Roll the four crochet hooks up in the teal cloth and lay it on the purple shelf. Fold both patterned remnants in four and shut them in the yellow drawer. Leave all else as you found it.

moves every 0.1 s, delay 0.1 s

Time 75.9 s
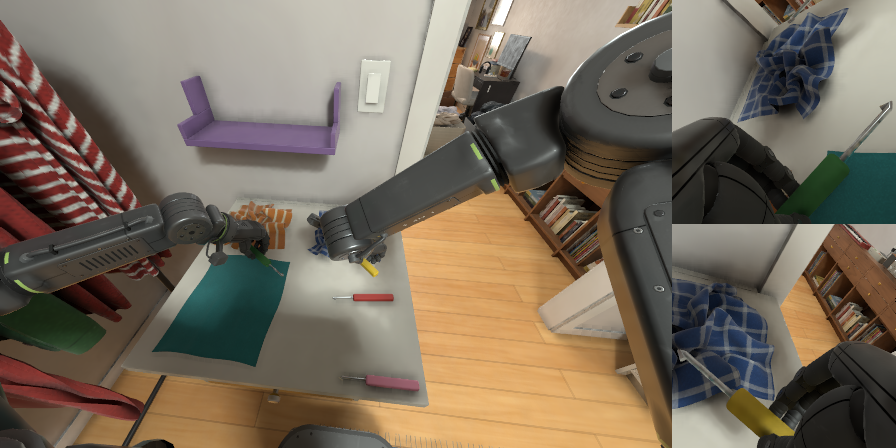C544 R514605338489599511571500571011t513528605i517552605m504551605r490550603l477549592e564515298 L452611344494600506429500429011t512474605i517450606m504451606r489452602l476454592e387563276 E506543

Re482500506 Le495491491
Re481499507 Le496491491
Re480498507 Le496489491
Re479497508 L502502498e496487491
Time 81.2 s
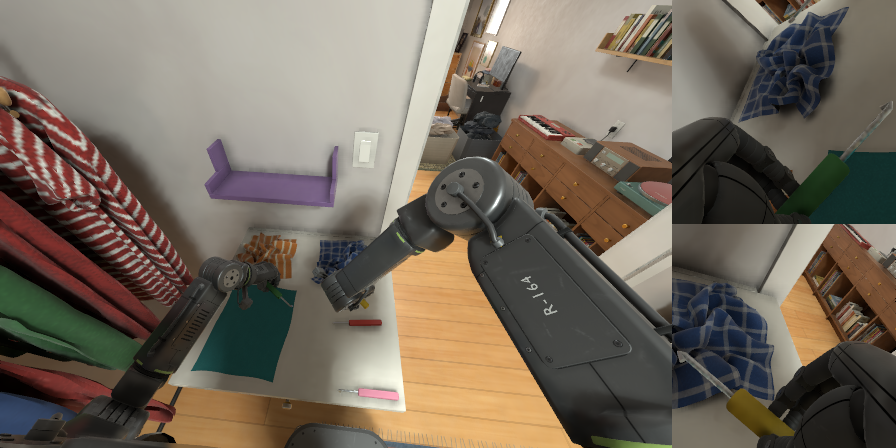C546 R514649339489599511570500572011t513528605i518552605m503551605r489550602l477549592e551546310 L452656344493600506430500428011t512474605i517450606m504451606r489452602l476454592e417620256 E505545

E479554
hold
hold
hold
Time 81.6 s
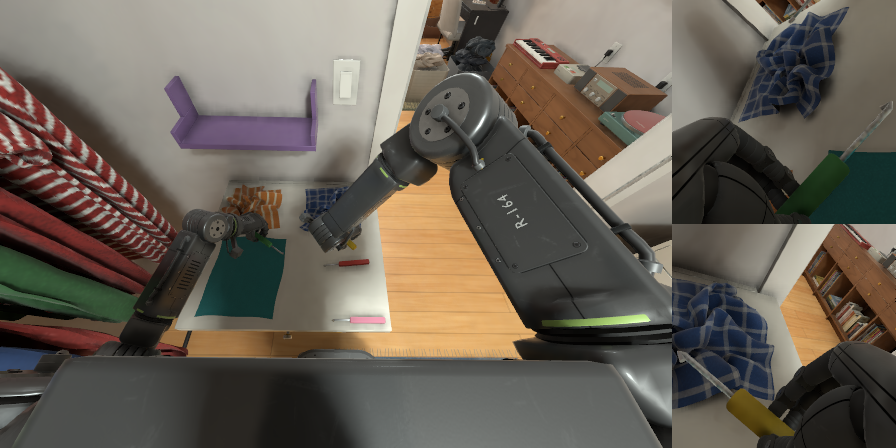C557 R506646342488599510564500577011t513528605i518552605m503551605r489550602l477549592e545543316 L443653342493600506436500423011t512474605i517450606m504451606r489452602l476454592e415617252 E500557

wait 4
L503500499
R504501500 L504500500 B500500502
R507501500t498514495 L507500501500501500500 B500501504
R510500500500501500500 L509501502 B499502506
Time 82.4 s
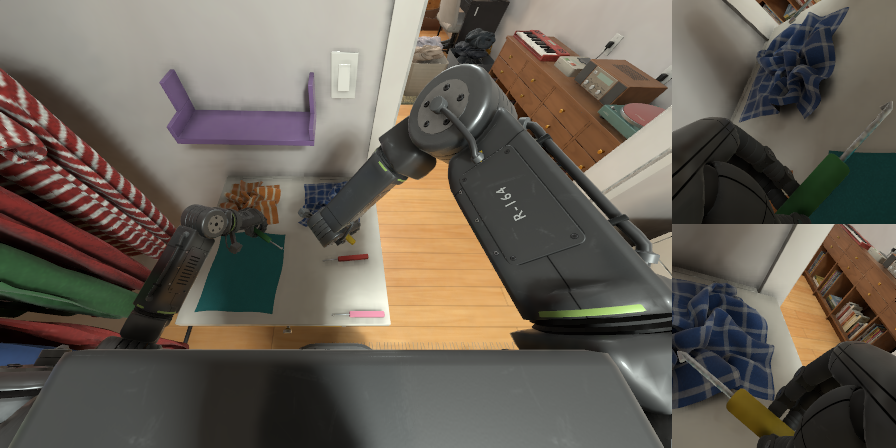C558 R505646342488599510564500577011t513528605i518552605m503551605r489550602l477549592e545543316 L443652342493600506437500423011t512474605i517450606m504451606r489452602l476454592e415617252 E500557

R512500500500502500500 L512501504500502500500 B499502508
R515500500500503500500 L515501505500503500500i500508497m499503498r501503499 B499502510
R518501500501503500500 L518500506500503500500 B499503512
R521501501501504500500 L521501507499504500500 B499504514
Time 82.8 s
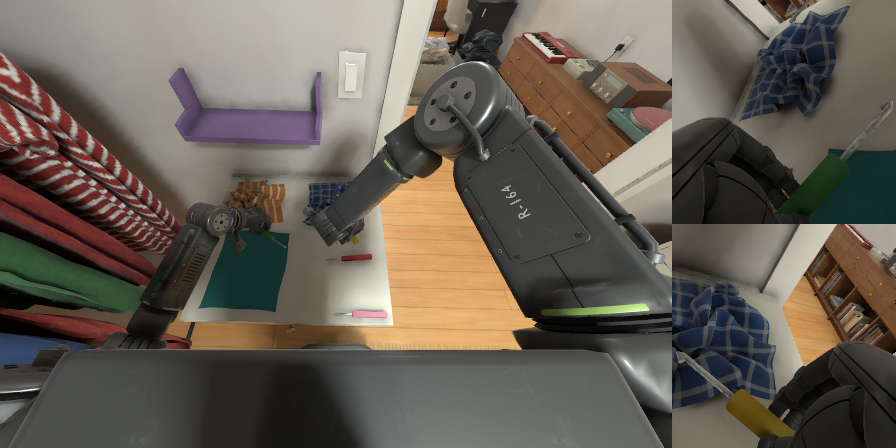C558 R508646342488599510565501576011t513528605i518552605m503551605r489550602l477549592e547543317 L446652343493600506435500424011t512474605i517450606m503451605r489452602l476454592e417618254 E500557

R523501500500504500500 L523501508500504500500 B498504516
R524500500500504500500 L525500509500505500500 B498504518
R527500499500505500500 L528500509500505500500 B498504519
R529500499501505499500 L530500509500505500500 B498504520
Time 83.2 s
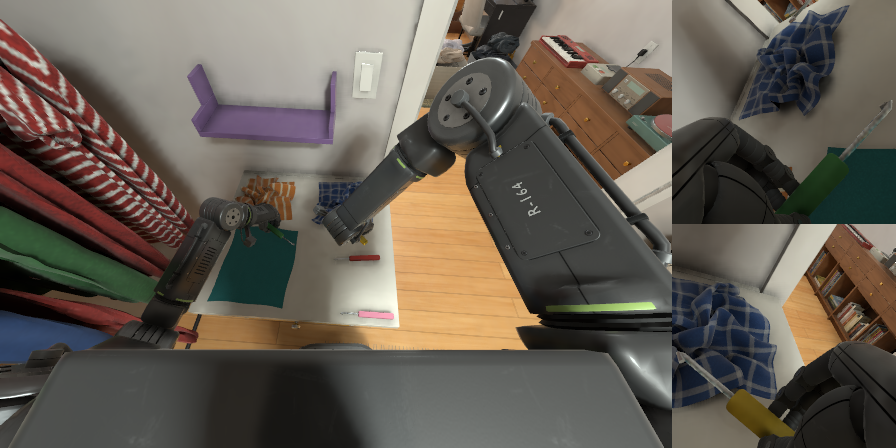C558 R515646342488599510569501573011t513528605i518552605m503551605r489550602l477549592e551542317 L453653347494600506431500427011t512474605i518450606m502450605r490452603l476454592e421618258 E500557

R531501499500505499500 L532500510500505500500 B498505521
R531501499500506500500e510503501 L533500510500505500500 B498505523
R532501498500506500500e514504501 L533501510500506500500 B498505523
R533501497500506500500e517505501 L534501510500506500500 B498506523
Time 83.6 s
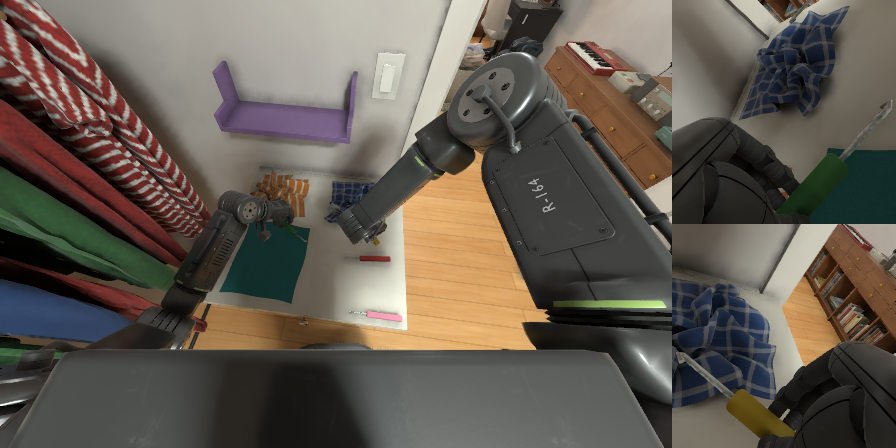C558 R525646343489599511573500568011t513528605i518552605m503551605r489550602l477549592e558541318 L463652350494600506427500431011t512474605i518450606m502450605r490452603l476454592e426619265 E500557

R534501497500506500500e516504500 L536500509500506500500 B498506523
R533501496500506500500e517503499 L536500508500506500500 B497505524
R533501496501506500500e517504498 L535500507500506500500 B497505524
R533500495501506500500e516504498 L535500506500506500500 B498506523
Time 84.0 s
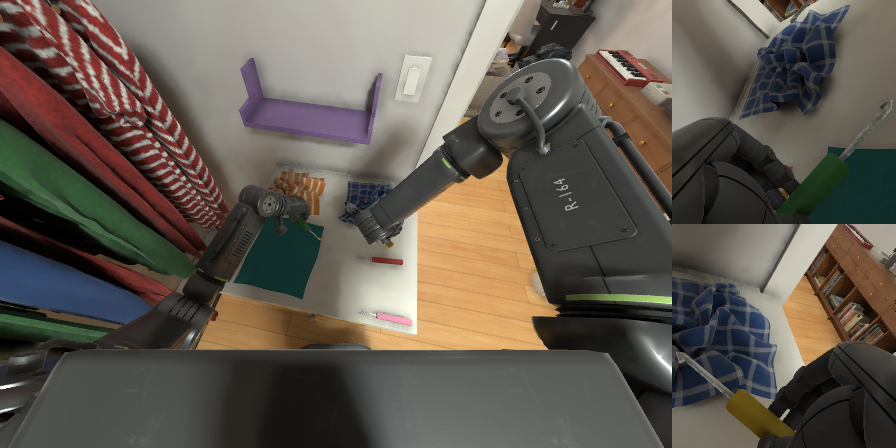C558 R536646342490599512578501563011t513528605i518552605m503551605r489550602l477549592e569543317 L475653354494600506422500437011t512474605i518450606m502450605r490452603l476454592e433619271 E500557

R532500495501506499500e515504498 L535500506500506500500 B498505522
R530501495500506499500e513503498 L533501506500506500500 B498505521
R529502494500505500500e514505497 L532501505501505500500 B498505521
R528501494500505500500e512503497 L531501504501505500500 B498505520
